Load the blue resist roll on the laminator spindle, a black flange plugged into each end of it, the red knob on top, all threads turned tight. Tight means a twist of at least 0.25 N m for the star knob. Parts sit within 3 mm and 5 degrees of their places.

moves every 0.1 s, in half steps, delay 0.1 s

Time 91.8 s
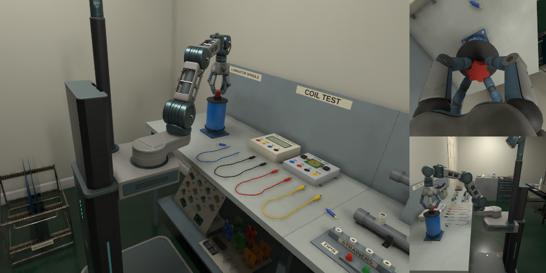C524 R526595624500600501424499565044t500469658i534500658m500532657r466500658e495544560

R500500500500614500500m500481492
R500498500500614500500t500513495
R498498501500616500500i479500492
R500498500500616500500
R500498500500614500500
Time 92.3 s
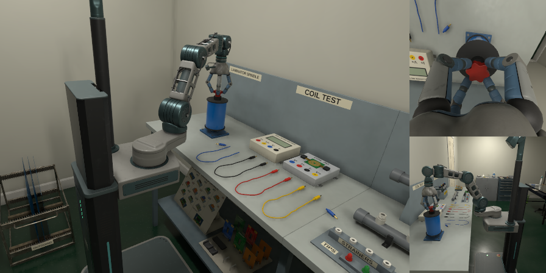C524 R526596624500600501518499598042t500470657i534500657m500531657r467500657e491543562

R500498500498614501500
R500498500498616501500
R500498500500616500500
R500498500500616500500
R500498500500616500500
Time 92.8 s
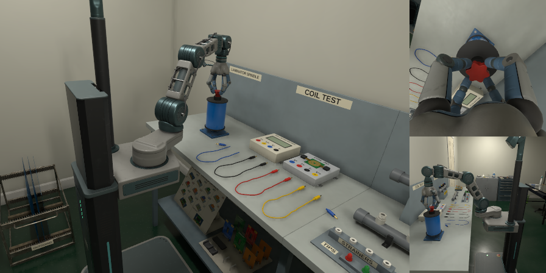C524 R526596624500600500594500534042t500470657i534500657m500531657r467500657e488543564

R500498500500614500500
R500498500500594500500
R500500500500574500500i482500493r519500493
R502500499500566500500e491504508
R500500497500560500500
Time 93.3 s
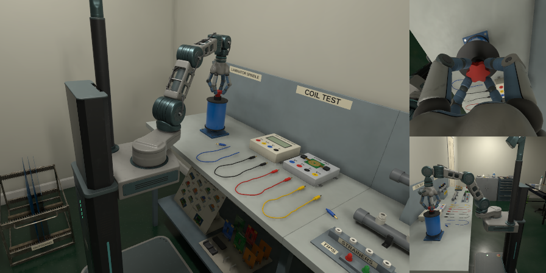C524 R526596624500600501587500451046t500468657i531500657m500534658r469500657e486544565

R500500500500540500500i484500493m500477491r516500494
Ri483500493m500475490
R502500499500508500500
hold
hold
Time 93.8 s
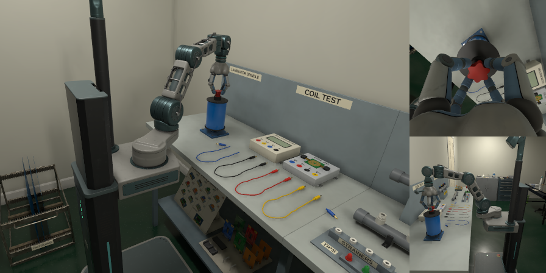C524 R526596624500600500571500429047t500468657i532500657m500534658r470500657e485544566

R502500499500500500500t500508498i491500497m500487496r508500498
R502500499500494500500t500501500i499500500m500501500r499500500
Rt500498500i502500500m500502500r498500500
Rt500496500i504500500m500504500r496500500
Rt500490500i510500500m500509500r489500500
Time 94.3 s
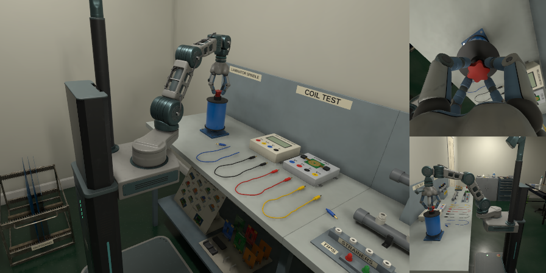C524 R526595624500600501573500432051t500466658i534500658m500536658r467500657e485544565

R500496500t500476499i522500500m500520499r477500500
R497474497t500480499i519500500m500517499r480500500
R492452488t500489499
R475448458t500499500
R458456428
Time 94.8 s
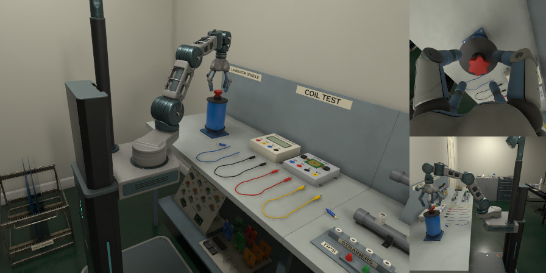C524 R525589622500600501573500431093t500443657i555500658m500555657r446500657e486544565

R447460409
R445464405
R452468412
R456472427
R474484457
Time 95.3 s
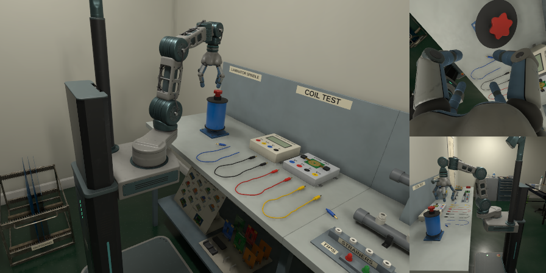C524 R512579599501600501573501431092t500445657i555500657m500556657r445500657e470534545

hold
hold
R503500500
hold
hold
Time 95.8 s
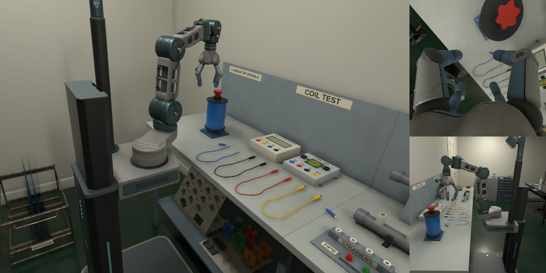C524 R510578596500600501573500431092t500445657i555500657m500556657r445500657e467534541

hold
hold
hold
hold
hold
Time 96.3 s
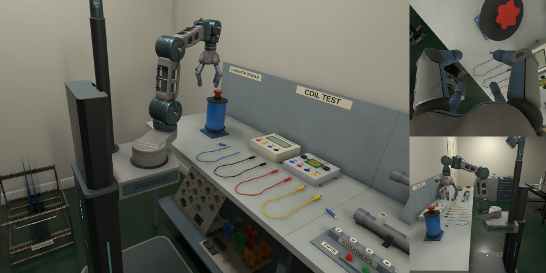C524 R510578596500600500573500431092t500445657i555500657m500556657r445500657e467534541

hold
hold
hold
hold
hold
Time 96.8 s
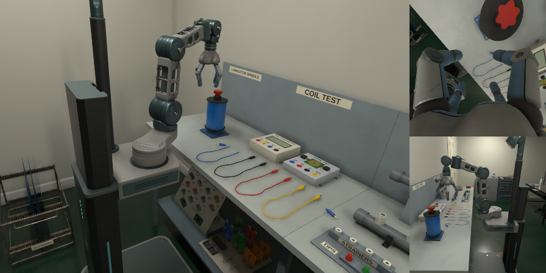C524 R510578596500600500573500431092t500445657i555500657m500556657r445500657e467534541

done
